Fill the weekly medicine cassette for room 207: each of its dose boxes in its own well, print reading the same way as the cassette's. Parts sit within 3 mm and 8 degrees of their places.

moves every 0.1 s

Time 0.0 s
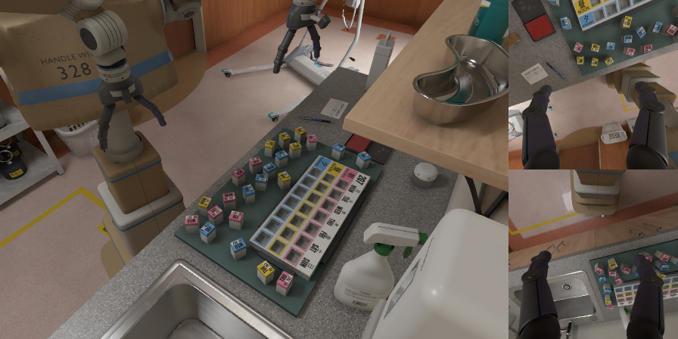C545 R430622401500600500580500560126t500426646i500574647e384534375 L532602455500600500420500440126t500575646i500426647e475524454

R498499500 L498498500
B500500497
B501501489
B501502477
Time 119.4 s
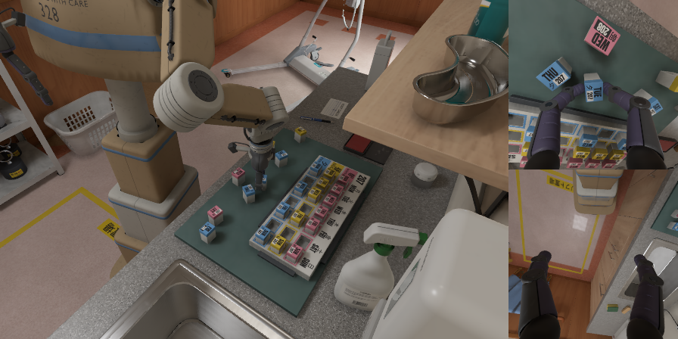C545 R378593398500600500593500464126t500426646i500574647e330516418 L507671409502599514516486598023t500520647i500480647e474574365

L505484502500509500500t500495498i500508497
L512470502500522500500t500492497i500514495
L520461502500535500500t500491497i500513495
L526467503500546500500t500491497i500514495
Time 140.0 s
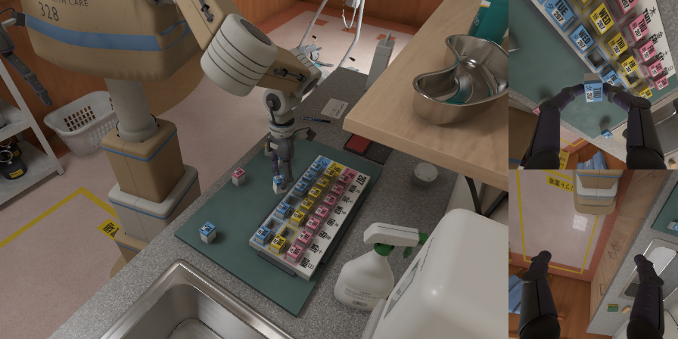C545 R378593397500600500593500464126t500426646i500574647e329515418 L521655393505599487541486410021t500519645i500481646e495556365

L523500495500449499500
L518507497500460499500
L512515499500472500500
L505516500500485500500
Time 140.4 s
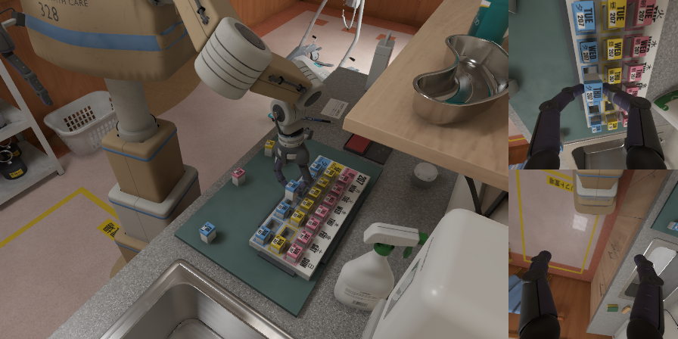C545 R378593397500600500593500464126t500426646i500574647e329515418 L528660391511599492580486441021t500519645i500481646e493557364

L502512501
L500506502500499499500
hold
hold
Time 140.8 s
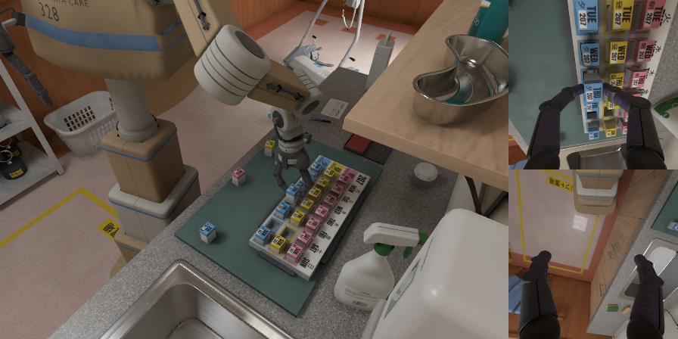C545 R378593398500600500593500464126t500426646i500574647e329515418 L528663391512599492581486443021t500519645i500481646e492560364

hold
L499503502
L499507502
L499507502
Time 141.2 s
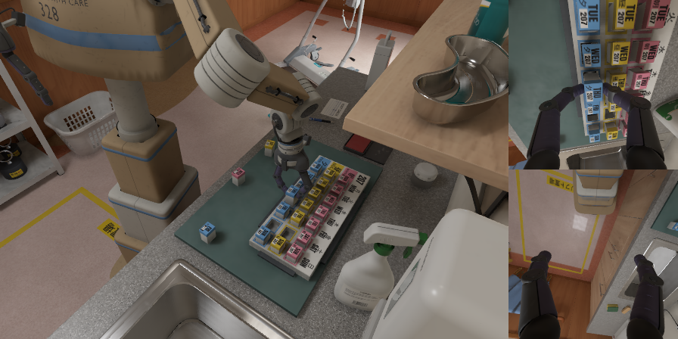C545 R378593397500600500593500464126t500426646i500574647e329515418 L528665391512599492581486443021t500519645i500481646e492561364

L499507501
L499510501
L499512502e495513501
L499508502e495511501
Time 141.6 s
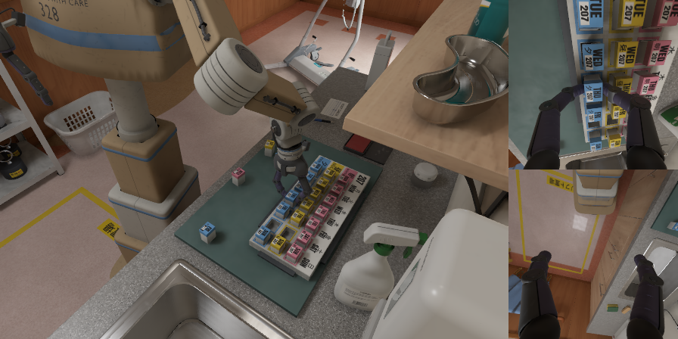C545 R378593398500600500593500464126t500426646i500574647e329515418 L528670391512599492581486443021t500519645i500481646e492565365

Le496506500
hold
hold
hold
Le510490501
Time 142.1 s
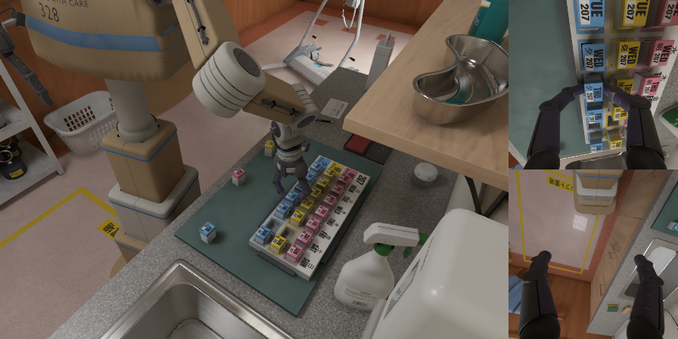C545 R378593397500600500593500464126t500426646i500574647e330516418 L528670391512599492581486443021t500519645i500481646e491566365

Le520480502
Le525477505
Lt500495499i500507498e519483505
Lt500499500i500501500
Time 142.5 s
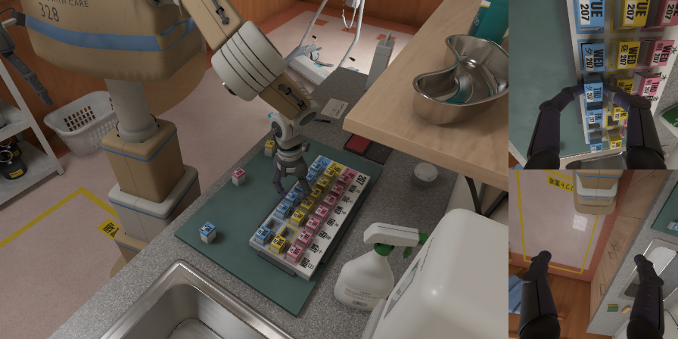C545 R378592398500600500593500464126t500426646i500574647e330515418 L528670391511599492581486443021t500519646i500481646e500558367

L499498502t500502500i500498500e496501498
L498498502t500503500i500496500e492505497
L498495502t500503500i500496500e491504497
L499489502e491499496
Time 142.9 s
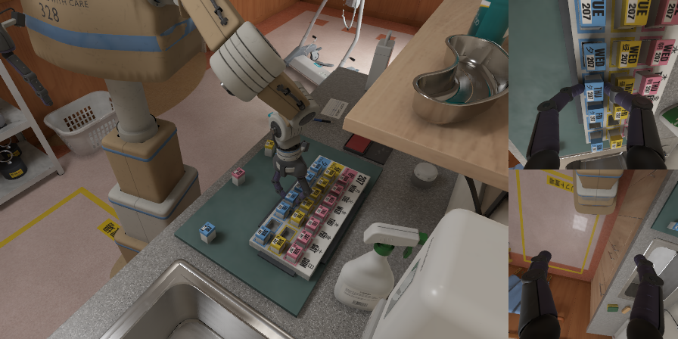C545 R378593397500600500593500464126t500426646i500574647e329516418 L527669391512599492581486443028t500523646i500478646e498559366

L499484502t500502500e494494497
L499482502i500499500
L499484506500499500500i500499500
L500490516500498500500t500501500
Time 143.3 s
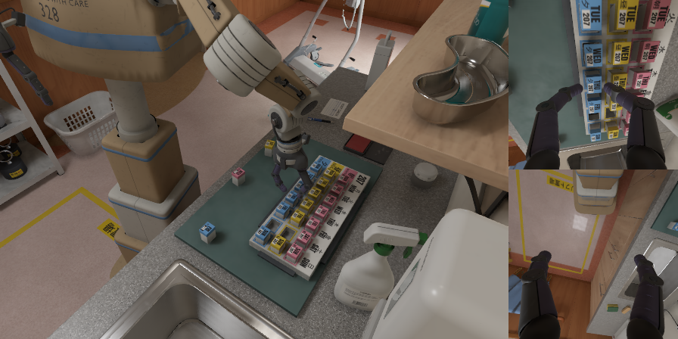C545 R378593398500600500593500464126t500426646i500574647e330516418 L527663392512599492581486443031t500524646i500476646e496556365

L502496527500496500500
L508498541500494500500
L510499551500493500500i500499500
L505499557499492500500
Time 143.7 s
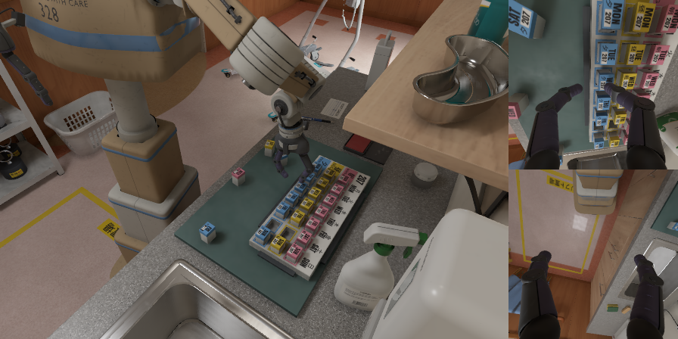C545 R378593397500600500593500464126t500426646i500574647e330516418 L530663407512599493585486450033t500525646i500476646e508559371

L496498556499493500500e548507540
L491496546500495500500e553484549
L485497535500496500500e553471558
L478499533500496501500e545479564
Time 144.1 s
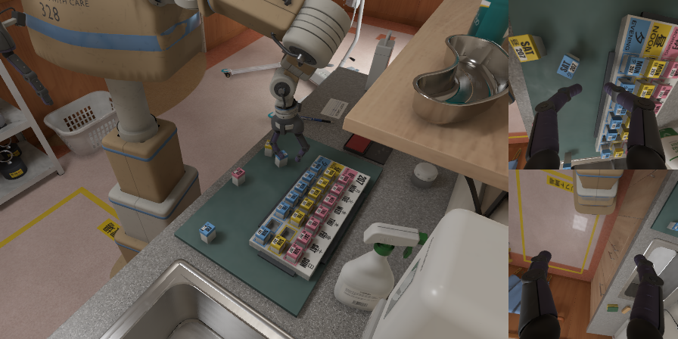C545 R378593398500600500593500464126t500426646i500574647e329516418 L528662426514599494589485457033t500525646i500475646e530555392

L476500537500496501500e534492568
L476499542500496501500e525502570
L475500547500495500500e518510576
L479502537500496501500e507513553
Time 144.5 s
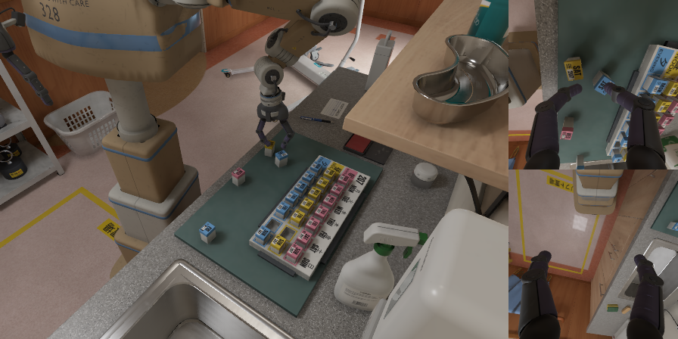C545 R378593398500600500593500464126t500426646i500574647e329516418 L518663442514599495592485463033t500525646i500475646e542555423

L489501523e501509525
L496500508500499500500e500504506
Le500501500
L500499501
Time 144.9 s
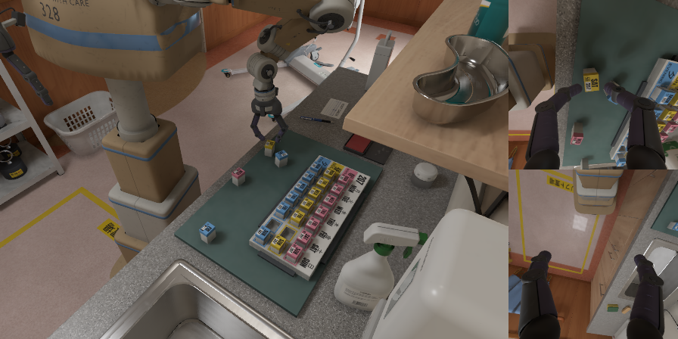C545 R378593397500600500593500464126t500426646i500574647e330516418 L515663447513599495593486465033t500525646i500475646e542558430

hold
L499500502t500495500i500504500
L499508502
L499517502t500495500i500504500
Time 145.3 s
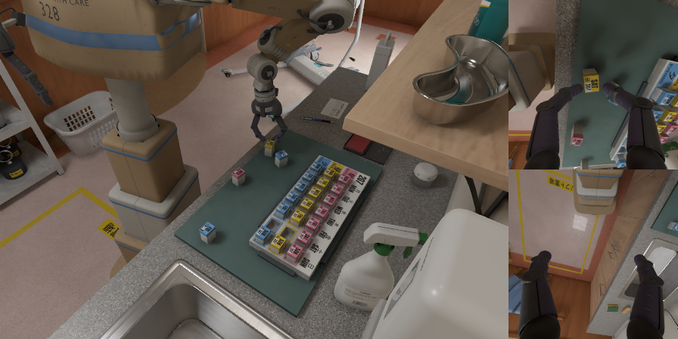C545 R378593398500600500593500464126t500426646i500574647e329516418 L515665447513599495593486465027t500522646i500477646e542559431

L499518502t500495500i500504500e499512500
L499512502t500495500i500504500e499510496
L499505501t500499499i500502499
Lt500496498i500507498
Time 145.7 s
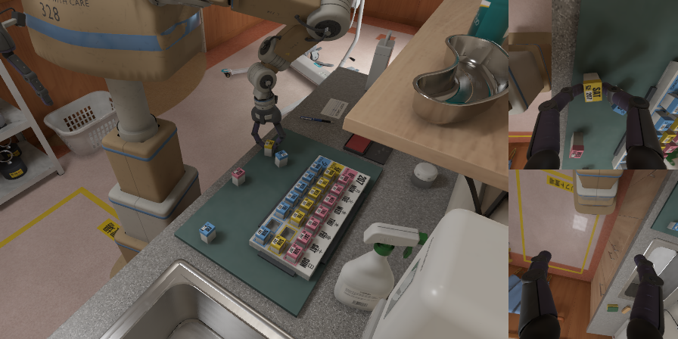C545 R378593398500600500593500464126t500426646i500574647e330516418 L515671447513599495593486465023t500519647i500479647e541563432

L499494502t500493497i500511496
L500485500t500491497i500512496
L501471493i500512496
L501461484500501500500
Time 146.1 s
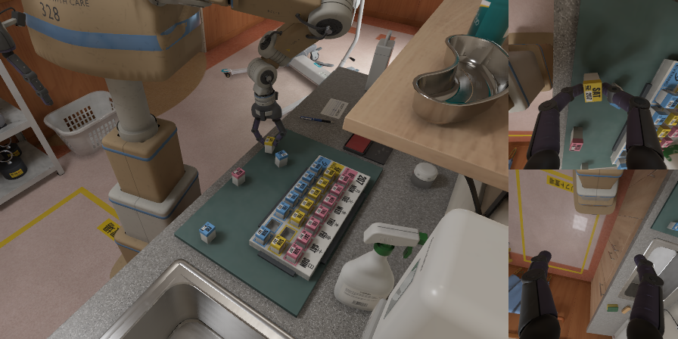C545 R378593398500600500593500464126t500426646i500574647e329516418 L515665446513599495593486465021t500518646i500480646e542560428

L503465467500503500500
L504479452500505500500
L505490442499505500500
L505495438499505500500
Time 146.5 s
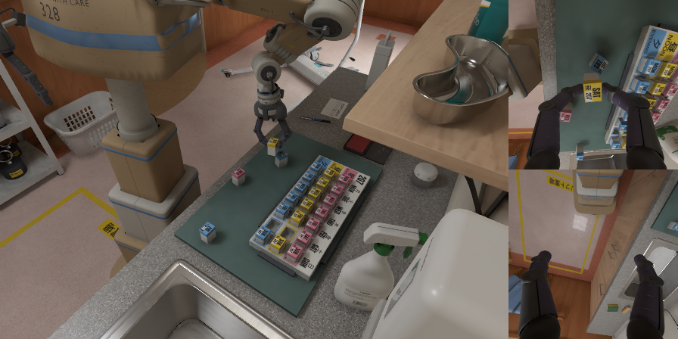C545 R378593397500600500593500464126t500426646i500574647e330516418 L517655428513599494590486460021t500518646i500480646e535550400

L506498437500506500500
L506498438500506500500
L507498437500505499500
L506498437500505500500e447480462
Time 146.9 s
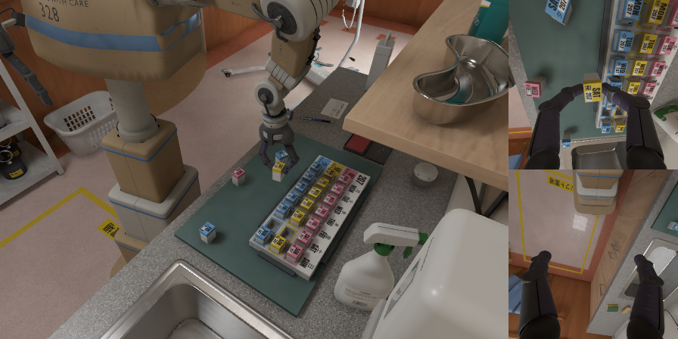C545 R378593397500600500593500464126t500426646i500574647e329516418 L520655401512599493587486452021t500518646i500480646e515538376

L506499437500505500500
L506499438500506500500
L506498442500505499500e468495486
L505498451500504499500e468504486
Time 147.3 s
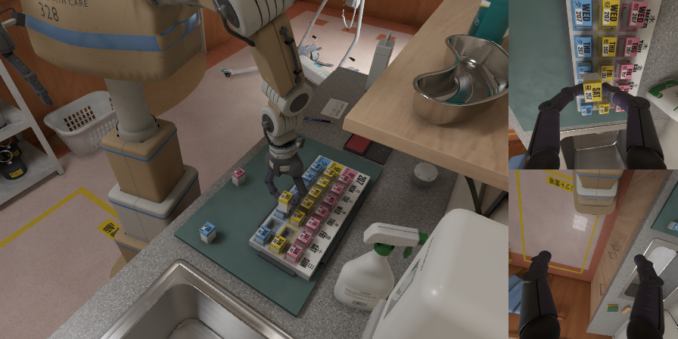C545 R378593397500600500593500464126t500426646i500574647e330516418 L522655375512599493583486445021t500518646i500480646e498534367

L503506467499503500500e473517487
L501515481e482526490
L500517494499501500500e490525494
L500513500e492520496
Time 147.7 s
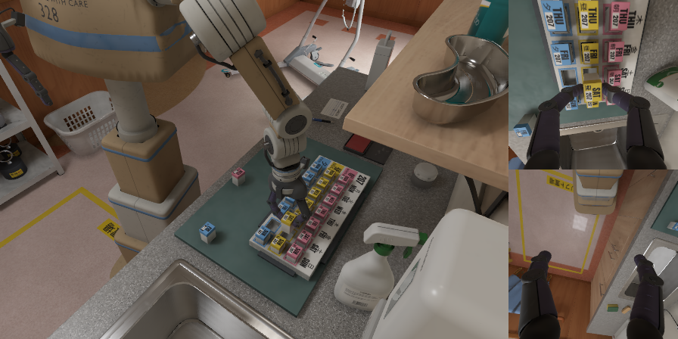C545 R378593397500600500593500464126t500426646i500574647e330515418 L523661365512599492581486443021t500518646i500480646e490542363

L500507502
hold
hold
hold
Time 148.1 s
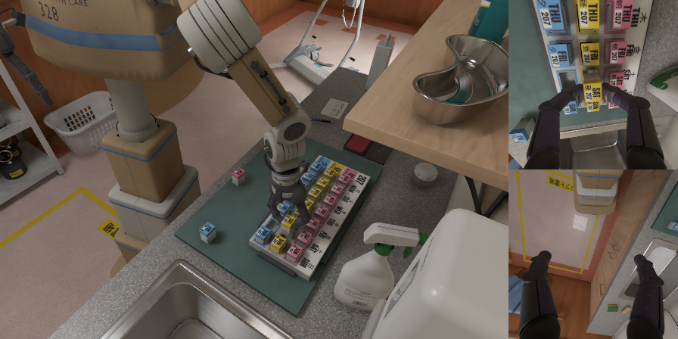C545 R378593398500600500593500464126t500426646i500574647e329515418 L523663365512599492581486443021t500518646i500480646e489545362

L500502502
L500506502e496511498
L500508502e494513498
L499507501e494515499
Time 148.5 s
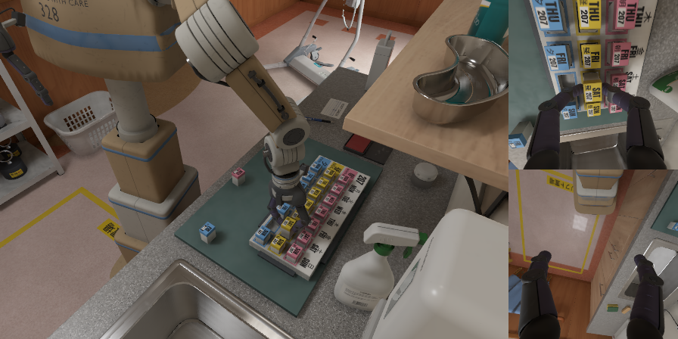C545 R378592397500600500593500464126t500426646i500574647e329515418 L523666365512599492581486443021t500518646i500480646e488548362

L499509501e493517499
L499512501e490521499
L499508502e494516500
hold
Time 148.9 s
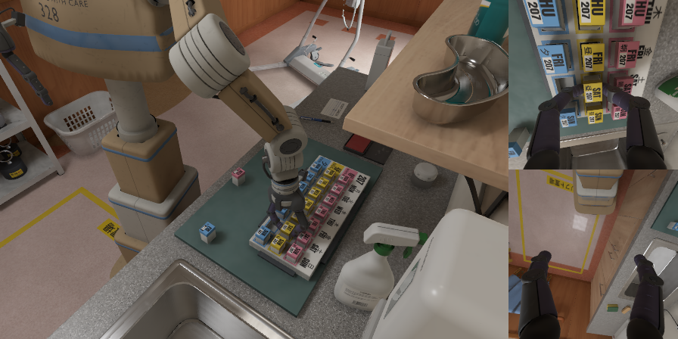C545 R378593397500600500593500464126t500426646i500574647e330515418 L523670365512599492581486443021t500518646i500480646e485555361

hold
Lt500494498i500509497
L499498502t500498499i500503499e494503499
Lt500501500i500499500
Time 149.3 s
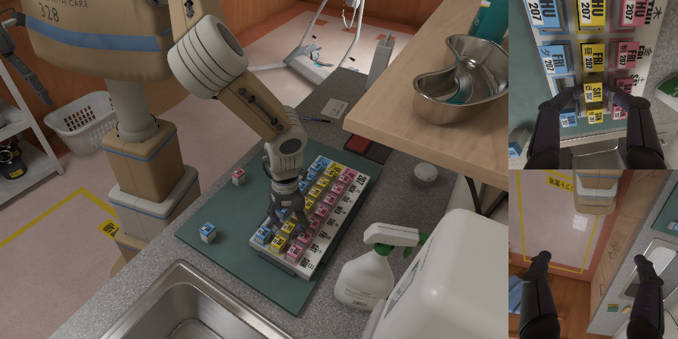C545 R378593398500600500593500464126t500426646i500574647e330516418 L523670365512599492581486443022t500519646i500480646e484555361

L498497502t500503500i500497500
L499491502t500504500i500496500
L499484502
L499479502t500503500i500499500
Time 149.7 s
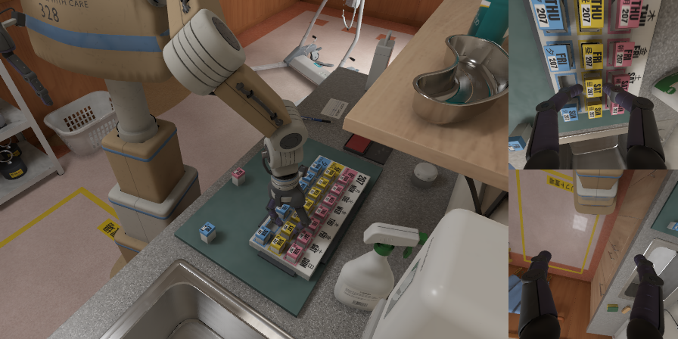C545 R378593397500600500593500464126t500426646i500574647e330516418 L523666365512599492581486443030t500523646i500476646e483553361

L499479503500499500500t500502500i500499500
L500486507500493500500t500502500
L500494514500485500500
L500498527500471500500
